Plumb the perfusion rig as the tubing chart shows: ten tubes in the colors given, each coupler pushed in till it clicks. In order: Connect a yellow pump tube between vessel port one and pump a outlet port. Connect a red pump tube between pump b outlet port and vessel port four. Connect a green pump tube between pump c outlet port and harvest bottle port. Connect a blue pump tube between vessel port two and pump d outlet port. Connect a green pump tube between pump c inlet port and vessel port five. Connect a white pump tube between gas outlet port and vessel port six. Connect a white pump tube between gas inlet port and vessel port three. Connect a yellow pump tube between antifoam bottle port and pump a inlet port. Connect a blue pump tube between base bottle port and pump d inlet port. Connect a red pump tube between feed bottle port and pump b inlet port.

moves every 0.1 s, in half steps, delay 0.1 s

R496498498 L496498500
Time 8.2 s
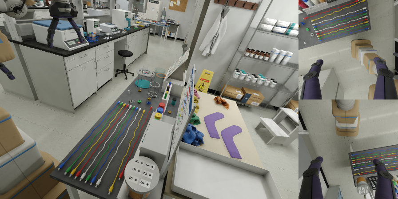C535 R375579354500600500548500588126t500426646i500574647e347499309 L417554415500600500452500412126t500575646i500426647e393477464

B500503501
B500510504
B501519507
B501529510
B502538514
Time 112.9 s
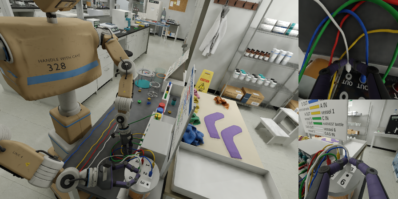C535 R510643323595517524525500403002t500492646i500510647e394603321 L502682367526591467526526593002t500509646i500491646e483585435

R492512508 L514480504
R496512508 L514486502
R502508506 L510496500
R504504506 L506500500
R504502506 L506500500
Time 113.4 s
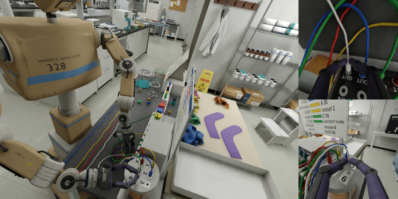C535 R510646324595517524525500403002t500492646i500510647e395604323 L505680366526591468526526593002t500509646i500491646e483584435

R502502504 L506500500
R500502504 L506498502
R496502502 L506492504
R492500500 L504486506
R488500498 L504482506e508500506
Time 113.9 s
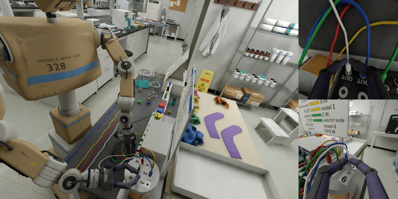C535 R511647324595517524525500403002t500492646i500510647e396604324 L506680366526591467526526593002t500509646i500491646e483584434

R488502498 L506484506e508500506
L506490506
hold
hold
hold
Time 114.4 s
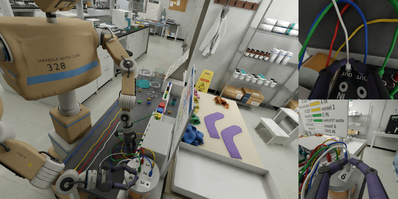C535 R509647323596517524525500403002t500492646i500510647e395604324 L506678367526591468526526593002t500509646i500491646e485583436

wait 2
R498506504 L508496502
R498512504 L514496500
R498518502 L520496500
R498524500 L524494501
R498526500 L528494499
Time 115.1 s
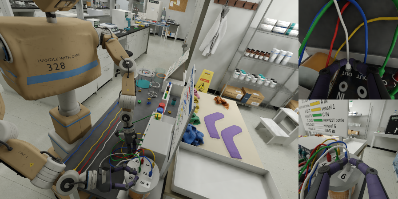C535 R510648323596516525525500403002t500492646i500510647e398605326 L507678366525591468526526593001t500509646i500491646e484584435

R496530502 L532494497
R496534500 L534496497
R496538500t500507497i500490496 L534498499
R498530500 L532496499
Rt500509496i500488495
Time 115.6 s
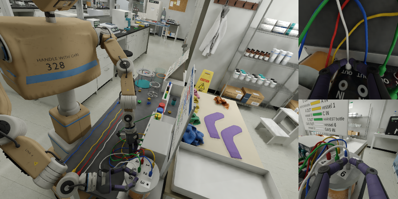C535 R509650323596514525525499403002t500491646i500510646e402605330 L508678366524591467527526593001t500509646i500491646e481585433

R500520500i500487494 L524496501t500494497i500510496
R498510502t500510496i500486494 L514496502
R498502504t500511495i500485493 L506496502t500492497i500512495
R498496504t500512495i500483493 L500496504t500491496i500513494
R498496504i500482492 L500496504t500490496i500515494
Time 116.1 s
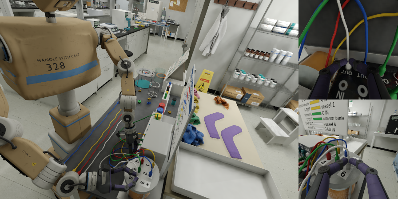C535 R510649323596517524525500403001t500492646i500509646e397605326 L508678366525591468526526593001t500509645i500491646e483584435

Rt500513494i500481491 Li500516493
Rt500509496i500488494 Lt500489495i500517492
Rt500505498i500493497 Lt500488494i500518491
hold
Rt500502499i500496498 L500496504t500493496i500513494
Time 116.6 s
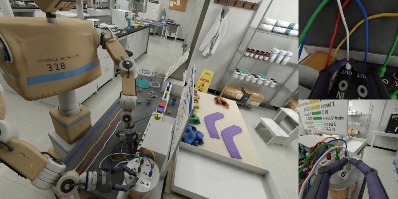C535 R509649323595517524525500403002t500491646i500510646e397605325 L508678366526591468526526593001t500508645i500491646e484584435

R500496504t500496500i500502500 L498496504t500502499i500501498
R500494504t500492500i500506500 Lt500508500i500494500
R498492504t500492500i500507500 L496496506t500508501i500492501
R494492504i500506500 L496492506t500507501i500492501
R490492502t500498500i500503500 L494486508t500503501i500495501
R478488500498498500500i500500501 L490470516502498502500t500500501i500498500
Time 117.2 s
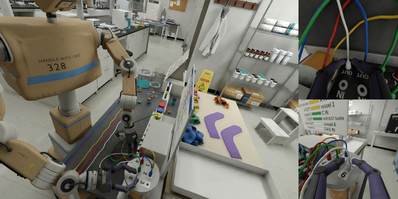C535 R509649323595517524525500403017t500483646i500517646e395605324 L508677366526591467526526593017t500517646i500483646e485583436

R466482499496496504500t500501500 L487452526506494506500t500499500
R452470499490490512500i500499500e449468443 L485428538514484514500
R442460503482484518500e447446429 L485414554522474520500
R438456507477480524500e453430431 L489412570526470523500i500501500
R436456513475478527500e463424441 L492414584528466523500e518440506
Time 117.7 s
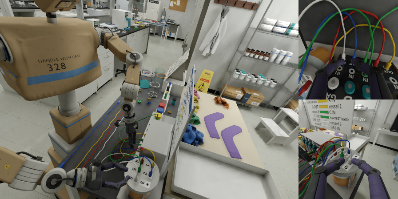C535 R497642322590532530534492406016t500483646i500516646e381596309 L504660377519597483508516598017t500516646i500483646e493571439

R438458517475478527500e473424453 L496424596526464521500e522438514
R436462521473476529500 L498434606526462519500e526436523
R435470525473476529500 L498450612524462515500e527440533
R433478527473476529500e500462486 L498462616520462512500e527442545
R433486529475476529500e502448486 L495472620518462508500e531446553
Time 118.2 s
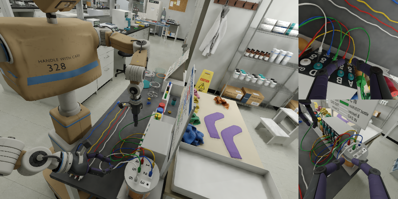C535 R479635327572560535555483418016t500484646i500516646e374579300 L504645404507600506475496597016t500517646i500484646e501555449

R433500531475478529500e512446488 L493484622516462506500e525454557
R437512529473478529500 L491492624514460506500e525462565
R441526531473476529500 L487500624512458504500e526478575
R447536531473476529500 L483508622510458502500e526500581
R453542529473478529500 L481516620506458500500e524512591
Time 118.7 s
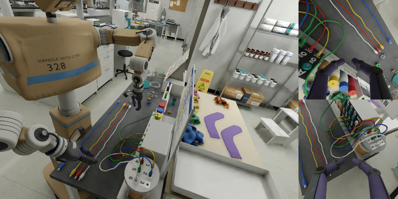C535 R463641334547583531574482435016t500484646i500516646e378570299 L501644435499599517443486581016t500517646i500484646e508547468

R457548525473478529500 L477524620502458498500e518516594
R461552523475478527500 L474530613500458496500e512524596
R466556521475478527500 L472536609496458494500e506538608
R472558519475480527500 L470544601492460494500
R476558517475480527500 L470550595490460494500
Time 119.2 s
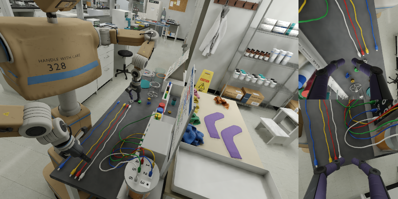C535 R453656339520597517589490455016t500484646i500516646e394570305 L495653464497599513417490554016t500516646i500484646e510555496

R480556516477482526500 L470554581488462494500
R486548510480484520500 L475554561486466496500e466550597
R488544508484486516500 L479552546488472496500e464550583
R490536506488492512500 L485546532490478496500e469538559
R492530502492496506500 L490538518492486496500e477528536
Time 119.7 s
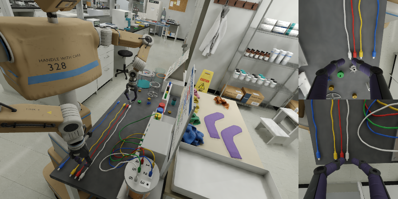C535 R449669342501600502595500468016t500484646i500516646e408575315 L489668479499600502404498529016t500516646i500484646e502567519

R494522500496498502500 L494528508e486524518
R496514500 L496518502498498498500e494516504
R498506500 L496510500
R498502500 L496504500
hold
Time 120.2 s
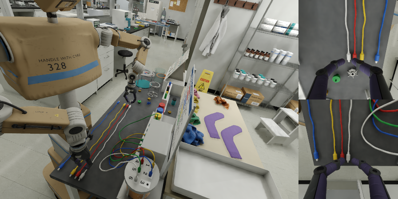C535 R449673342500600500595500469016t500484646i500516646e409577317 L489673480500600500403500526016t500517646i500484646e500570522

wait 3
R496498500
R496500498 L496498496
R496500496 L496498494
hold
hold
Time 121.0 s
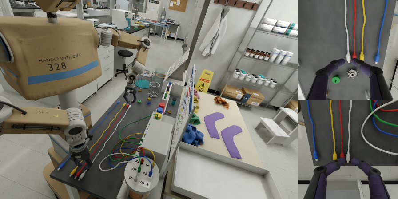C535 R449673342500600500595500469016t500484646i500516646e409577317 L488673479500600500403500526016t500517646i500484646e501570521

hold
R500502500500498500500 L498502500
R502510500 L500510498500502500500
R502522500500496500500 L502522496500504500500
R500532500500494500500 L500530496500506500500
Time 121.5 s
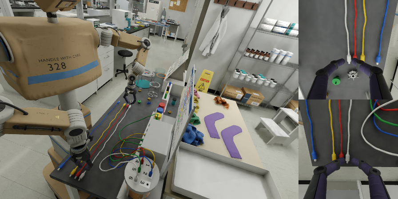C535 R449677341500600500596500471016t500484646i500516646e409579318 L489677479500600500404500528016t500516646i500484646e501572520

R500536500 L498536498500506500500
R500534500500496500500 L498534498500504500500
R498528500 L498528498
R498520500 L498520500
R500516498 L500516500
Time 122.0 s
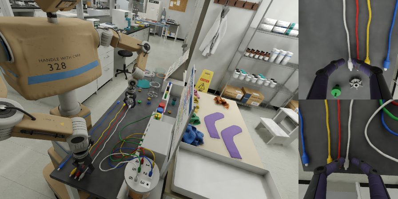C535 R450685342499600500596501474016t500484646i500516646e410584322 L489685479499600501405499530016t500517646i500484646e501577517

R500514498 L504514498
R500510500 L502508498
R500504500 L500502498
hold
hold
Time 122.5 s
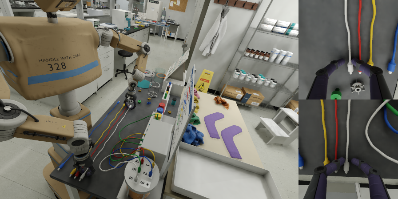C535 R450687341500600500596500474015t500484646i500516646e411585323 L490687478500600500405499530016t500516646i500484646e501578516

hold
R496500498t500504500i500496500 L496500502t500495500i500504500
hold
R496500498t500504500i500496500 Li500504500
Rt500504500i500496500 L498502502t500495500i500504500
Rt500504500i500496500 Li500504500
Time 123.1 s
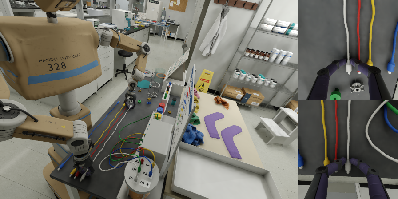C535 R450687341500600500596500474007t500488646i500512646e411585323 L489687479499600500405499530006t500512646i500488646e501578517

Rt500505500i500496500 Lt500496500i500504500
Rt500502499i500497499 Lt500499500i500501500
Rt500507497i500489495 Lt500494497i500508496
R498498500t500514493i500479490 L500498500t500489494i500516492
R498490502t500515493i500478489 L498490498500502498500t500485493i500522489
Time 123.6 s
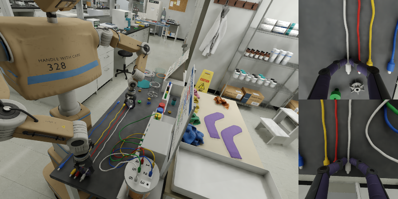C535 R450687341499600500596501474001t500491645i500509646e411585323 L490687479499600500405499530002t500509645i500491646e501578517

R500468504502504496500 L496468490500504498500
R504446506504510492500t500511495i500483492e495468476 L496444480498510498500t500488494i500518491
R512424504506520484500t500507498i500489496 L495422462498520494500t500492497i500512495e518464480
R524406501511532476500t500505498i500492497 L495408444498530492500t500496499i500507498e527460457
R536396495515540470500 L498404424498538490500e534460429
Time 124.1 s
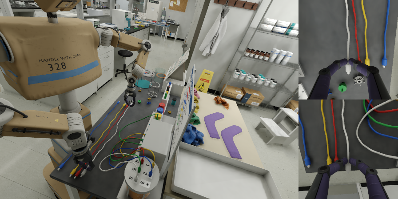C535 R454672342511599504591492460002t500491646i500509646e406577315 L489672471503600498410504543002t500509646i500491646e504571514

R544396491517542468500 L500410412498542490500e534458407
R552398489517542466500 L502418402498542488500
R558402485515544466500t500507497i500490496 L504426394498542488500
R562408483515544468500t500508497i500488495 L502436390498542490500t500493497i500509496e512450386
R566412481515542468500 L504446386496540490500i500510496e502444388
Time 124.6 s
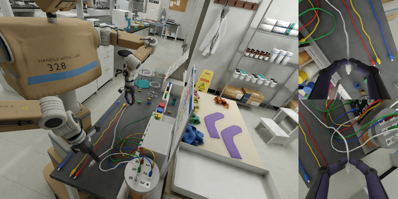C535 R469646339541591507564477427002t500491646i500509646e396570306 L491652445512599493433513573002t500509646i500491646e511560488

R574412480515542466500t500510496i500486494e492498496 L507454380496542490500e490452396
R578418478515542464500t500510495i500485493e498536506 L507464378496542488500t500493497e486470404
R581428474515542466500t500511495i500483492e506566518 L507476378496542488500e480486414
R583434472515544466500e515566528 L509486378496540490500e478494422
R589444470513544466500t500513494i500481491e525560537 L511498378494540490500t500492496i500511495e474504425
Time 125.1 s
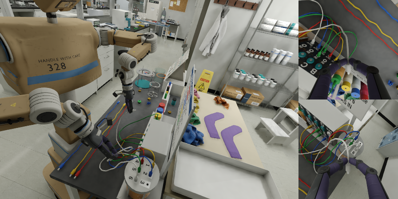C535 R492626332567574497523475406001t500491646i500509646e397579308 L494644412517597486466520592002t500509646i500491646e507552462

R597458470513542466500i500480490e531562547 L513508380494540490500t500490496i500513494e471518431
R599486470513542466500t500514493i500478489e531570557 L512522384494540490500t500489495i500515493e469534435
R597512470513542466500t500515492e529570563 L514532388494540488500t500488494i500517491
R583542472513542468500e525566569 L516546398494540488500t500486493i500520490
R562560477511538470500t500513494i500481491e527550565 L516554414494536490500t500485493i500522489
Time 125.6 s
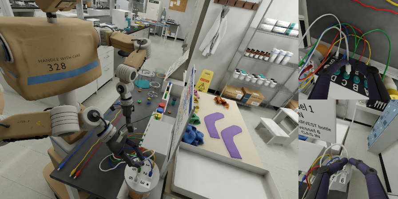C535 R517624322580555478481488403001t500491646i500509646e404595323 L497651382519595476503524597001t500508646i500491646e498559444

R544568485507534472500t500508496i500487494 L513556432494532492500
R532564491505528476500t500505498i500492497 L513556448496526492500
R520554496502520482500 L513550466496518494500
R512540498500514488500 L510540480496512496500
R506528502 L508530490498506496500
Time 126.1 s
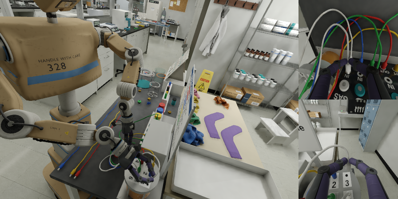C535 R525640318582543462458500409002t500491646i500509647e410601336 L501665368518594470524525594001t500508646i500491646e490569436

R502518502500502496500 L504522494
R500508502 L500512498
R500502502 L500504500498500500500
R498498502 L500500502t500488494i500518491
Lt500492497i500512495
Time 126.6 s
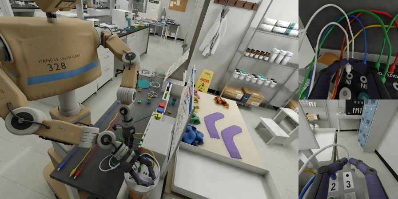C535 R526643318582542462457501410002t500491646i500509647e412602339 L501668367518593469526526593001t500508646i500491646e488572435

L498498504t500495498i500508497
hold
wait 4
R498494504 L498496506
hold
hold
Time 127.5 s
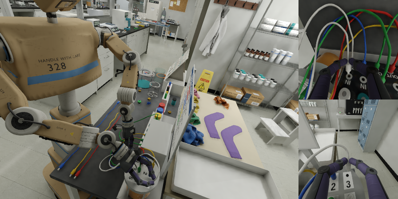C535 R526643318582542462457500410002t500491646i500509647e412602339 L501669367518593469526526593002t500509646i500491647e489572435

R496496504
hold
hold
R488502506 L508494502
R482508512 L516492500
R486508510 L516496498
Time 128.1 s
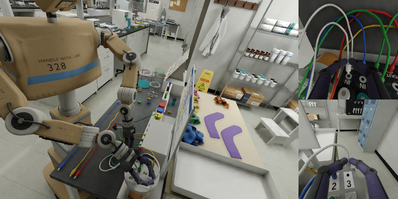C535 R525644319582542461457500410002t500491646i500509647e410603339 L503668367518593469525526593002t500509646i500491647e489572435

R496506506 L510500498
R500506500 L506502500
R500504500 L506502500
R500504500 L504500500
R498502502 L504498500
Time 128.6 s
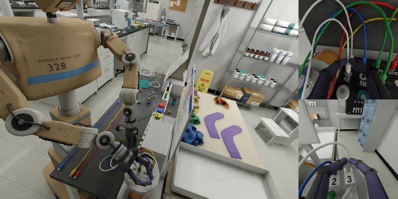C535 R525646320582542462457500409002t500491646i500509647e411603340 L506669366518593469525526593002t500509646i500491647e487573434

R494502502 L504494502
R488500504 L504490504t500492497i500511496
R486500504 L504486504t500491496i500512495
R486500504 L504486504t500494497i500508496
R486500506 L504486504i500509496
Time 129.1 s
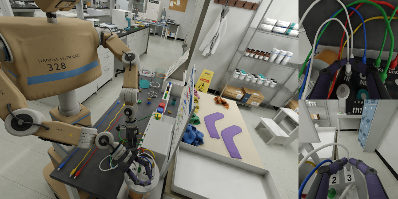C535 R523646320582542461457501410002t500491646i500509647e409604339 L506668366518593469526526593001t500509646i500491647e488573435

R486502508e496500494 L504486506
Re500498496
L504492502
Rt500507497i500489495
hold
